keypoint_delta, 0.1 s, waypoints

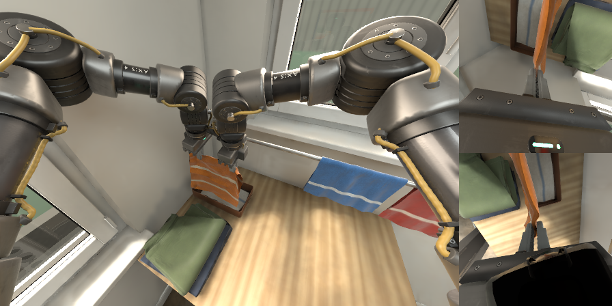R 15 384 394, 5 98 17, 46 -17 87, 8. L -114 384 460, -7 97 23, -46 17 -87, 2. Base. Head 3 39. Camera 744, 0 63 78, 100 0 0

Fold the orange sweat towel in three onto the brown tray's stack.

R501501500500499504496500497 L501500501498501494503499502 E499500
